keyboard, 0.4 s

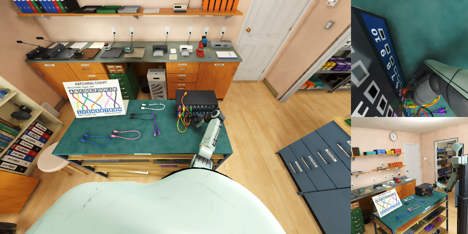R 131 761 608, -69 19 70, 0 97 -26, 0, tips 15 47 147, 22 70 151, 8 54 76, -13 52 67. Base. Head 30 52. Camera 1676, 0 79 62, 100 0 0

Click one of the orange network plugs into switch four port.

> thumb -6 -32 14 index -6 37 18
